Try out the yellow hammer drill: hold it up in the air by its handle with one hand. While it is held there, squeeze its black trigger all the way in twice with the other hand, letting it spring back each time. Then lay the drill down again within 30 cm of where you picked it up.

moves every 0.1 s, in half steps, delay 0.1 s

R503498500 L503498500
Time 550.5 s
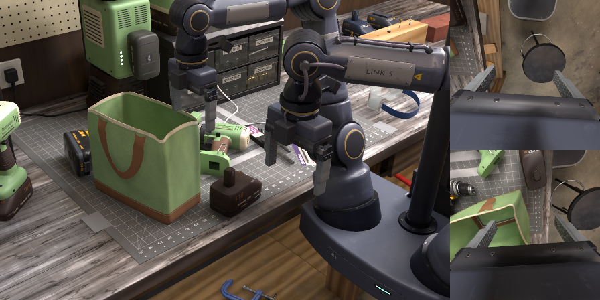C531 R482649525500600500564500423110e550592564 L531643460500600500564500423110e609590452

R510488513502502504500
R519470537504504508500
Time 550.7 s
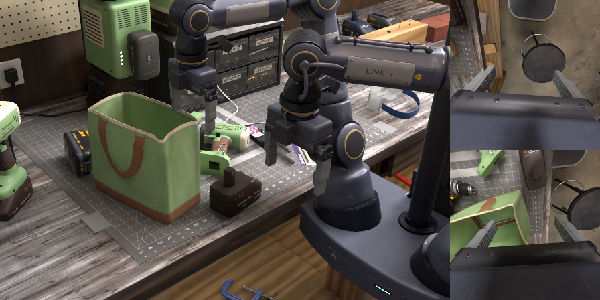C531 R483647526499600501564501423110e551592565 L531643460500600500564500423110e609590452

R524460568507508514500
R519460589509510521500
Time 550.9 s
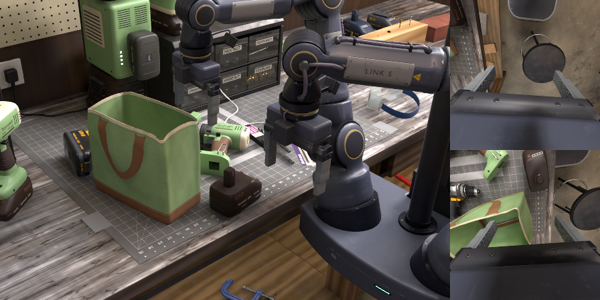C531 R485644532495600502562505422110e556592569 L531643460500600500564500423110e609590452

R504478603512512523500
R485498610514514527500
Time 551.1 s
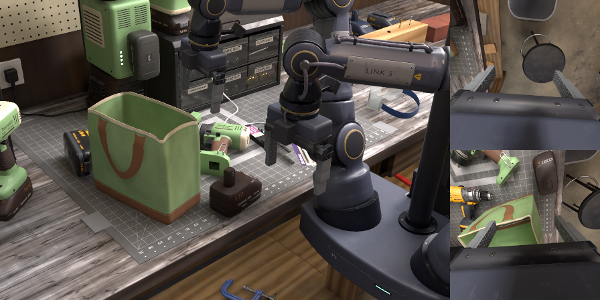C531 R485641542486599506558513419110e563593573 L531643460500600500564500423110e609590452

R465522606512514526500
R451540598509512526460
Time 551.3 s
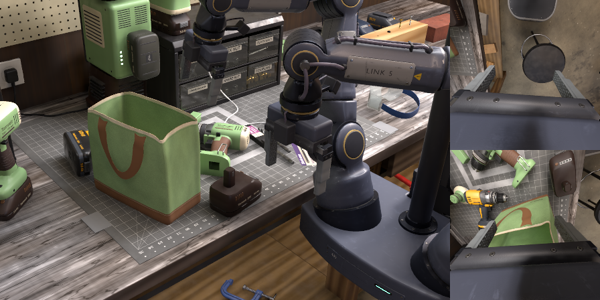C531 R482643554478597511552522417110e567594575 L531643460500600500564500423110e608590452

R442554584509512523460
R435564576509512523460
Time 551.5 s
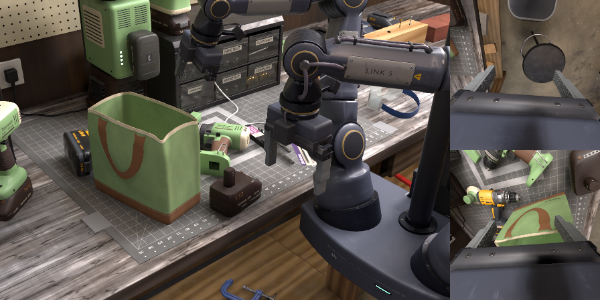C531 R476649563471594515547528416110e568594575 L531643460500600500564500423110e608590452

R429570565507510522500
R427570559506508521500
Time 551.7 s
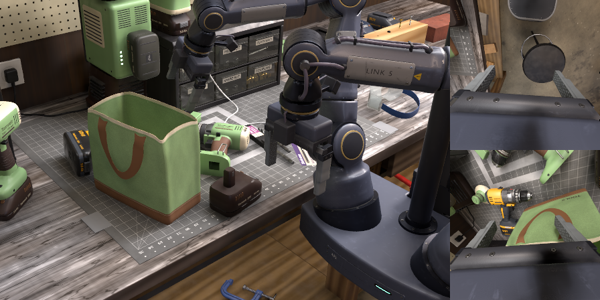C531 R468656570464592519541533415098e566593573 L531643460500600500564500423110e608590452

R425574552506508518466
R424574546506506518500
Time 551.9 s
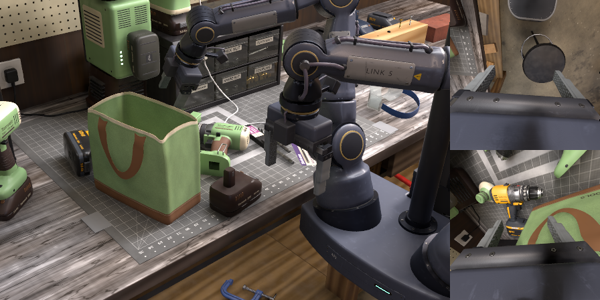C531 R460664575459589522536537415069e560592569 L531643460500600500564500423110e608590452

R427572540506506518500
R431566536504506517500
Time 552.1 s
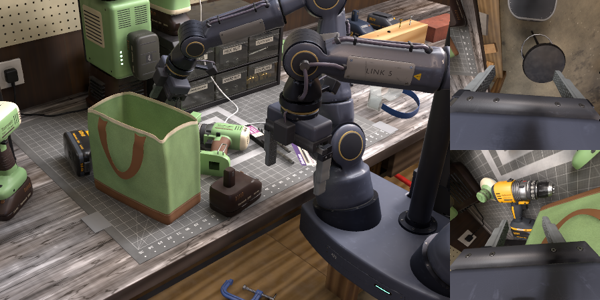C531 R453671580455586524533541415064e552591565 L531643460500600500564500423110e608590452

R439560529503506515500
R448550524502504513500
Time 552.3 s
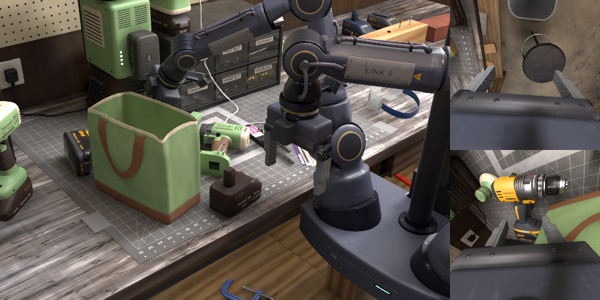C531 R446678583451583526529543415064e544592561 L531643460500600500564500423110e609590452

R464532514501502508500
R483514504
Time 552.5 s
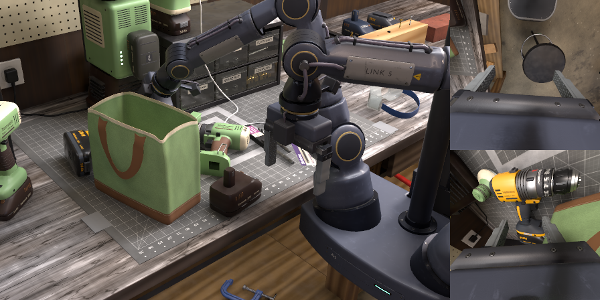C531 R441682585449582527526545415064e538593558 L531643460500600500564500423110e609590452

hold
hold
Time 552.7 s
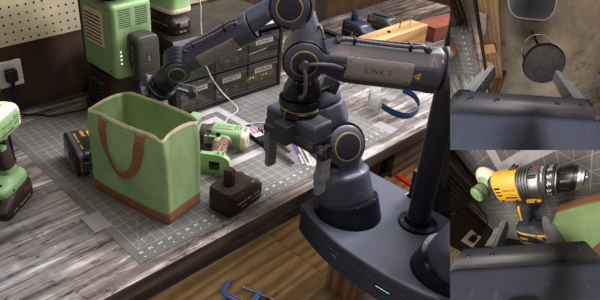C531 R441682585449582527526545415064e537594558 L531643460500600500564500423110e609590452

hold
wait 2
R504496498
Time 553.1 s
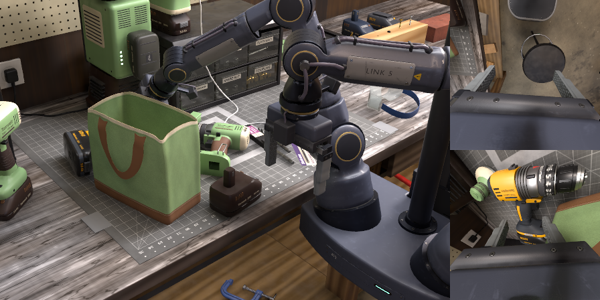C531 R441682585449581527526545415064e537594558 L531643460500600500564500423110e609590452

hold
hold
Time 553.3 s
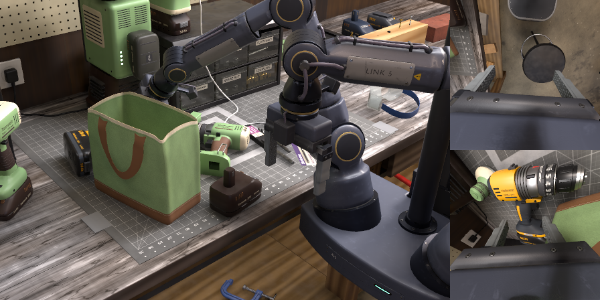C531 R441682585449581527526545415064e538594558 L531643460500600500564500423110e609590452

hold
R487512502
R471526504
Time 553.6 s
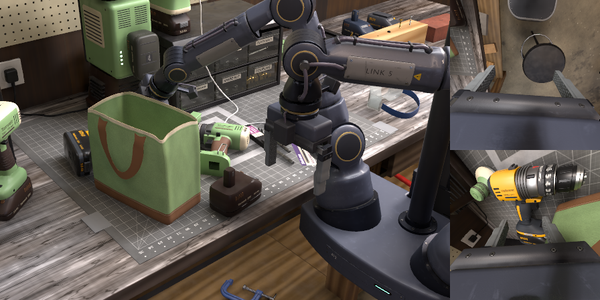C531 R441682585449581527526545414064e536594558 L531643460500600500564500423110e609590452

R457538508 L503500500
R453540510
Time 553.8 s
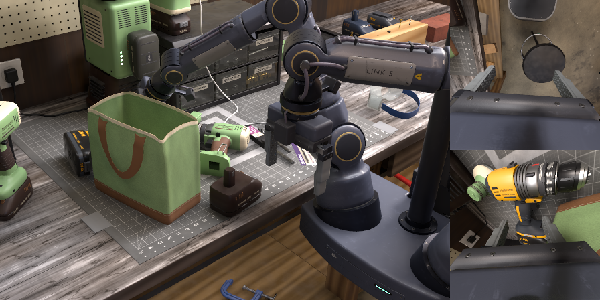C531 R437686585449582527526545415064e530596556 L531643460500600500564500423110e609590452

R454544511
R460546513502500501491
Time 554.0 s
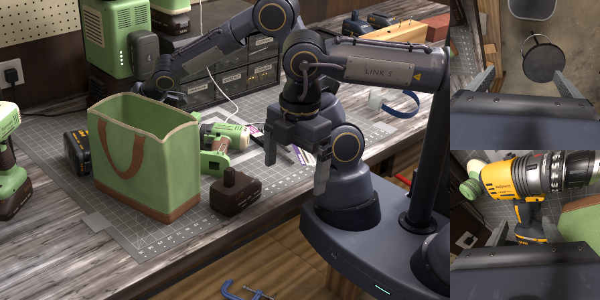C531 R431690586449582527526545415064e524600555 L531644460500600500564500423110e609590452

R469546515
R476542516
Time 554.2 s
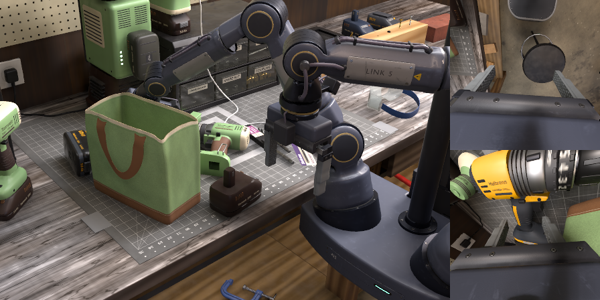C531 R427695588449581527526545415064e518603555 L531643460500600500564500423110e609590452

R483536514
R488530514
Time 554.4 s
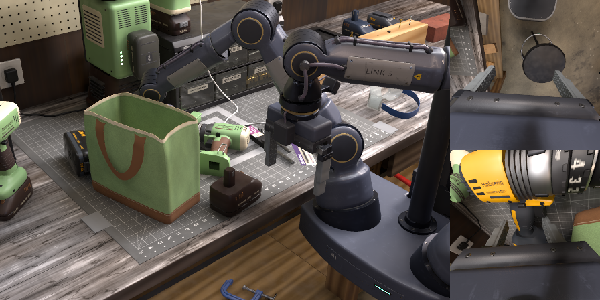C531 R425700589449581527526545415055e515606555 L531643460500600500564500423110e609590452

R492524509
R496516507
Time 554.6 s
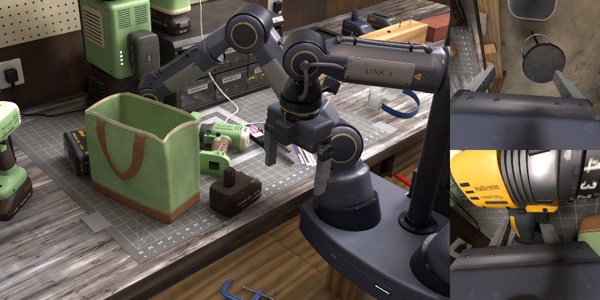C531 R423703591449581527526545415055e512608556 L531643460500600500564500423110e609590452

R499508504
hold
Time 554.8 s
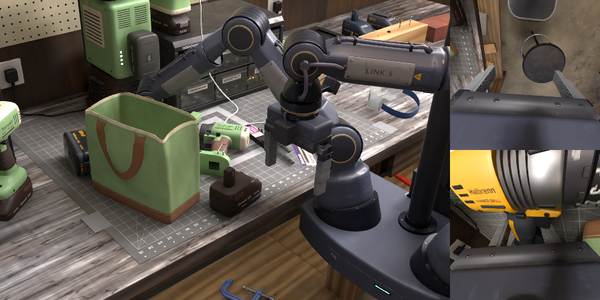C531 R423705591449581527526545415055e512609556 L531643460500600500564500423110e609590452

hold
R504500501500500500460
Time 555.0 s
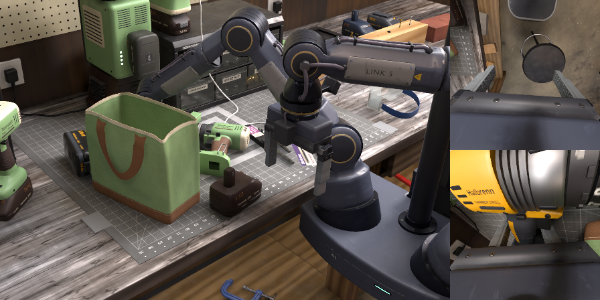C531 R422705591449581527526545414055e512609556 L531643460500600500564500423110e609590452

R504500501500500500460
R504500501500500500460
hold
R503498503500498500460
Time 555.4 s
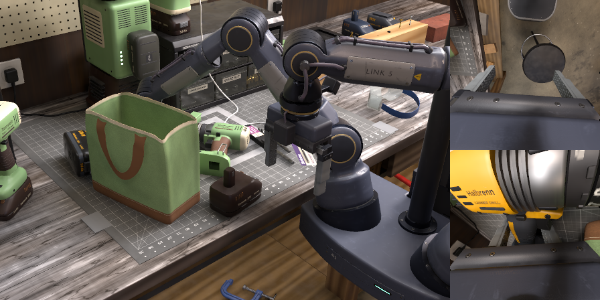C531 R422705591449581527526545414047e511609556 L531643460500600500564500423110e609590452

R505500497500498500490
R505500497500498500490
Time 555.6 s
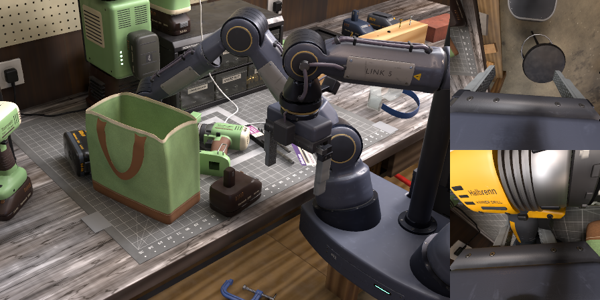C531 R422705592448581527526545415044e512609556 L531643460500600500564500423110e609590452

R505500497500498500490
hold
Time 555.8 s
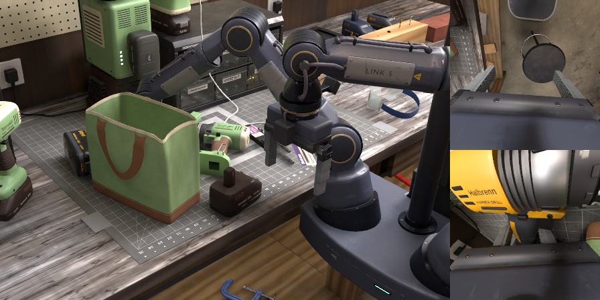C531 R422705592448581527526545415044e512609556 L531643460500600500564500423110e609590452

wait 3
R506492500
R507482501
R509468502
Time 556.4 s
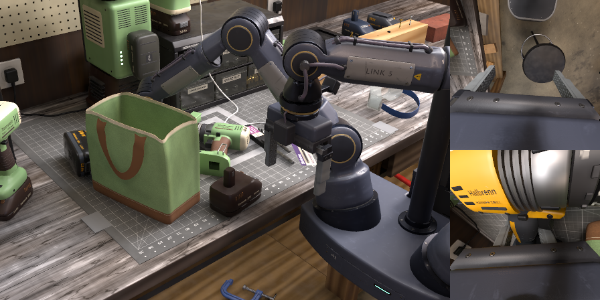C531 R422705592448581527526545415044e512608556 L531644460500600500564500423110e609590452

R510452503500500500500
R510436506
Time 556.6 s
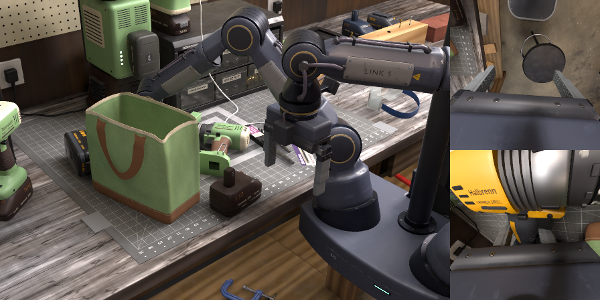C531 R423704592449582527527545415044e514607557 L530644461500600500564500423110e609590452

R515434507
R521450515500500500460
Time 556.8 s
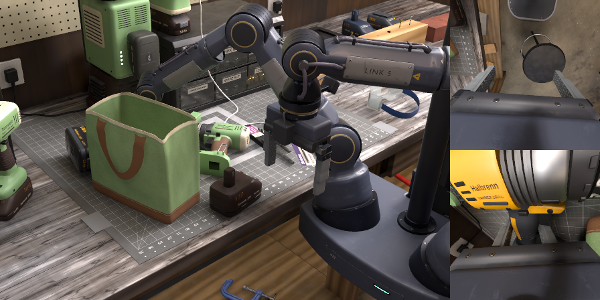C531 R424695593448581527526545415052e517604558 L531643460500600500564500423110e609590452

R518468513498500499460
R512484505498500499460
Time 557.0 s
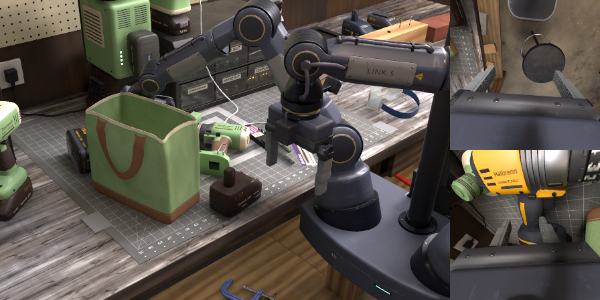C531 R426692594448581527526545415052e520603559 L531643460500600500564500423110e609590452

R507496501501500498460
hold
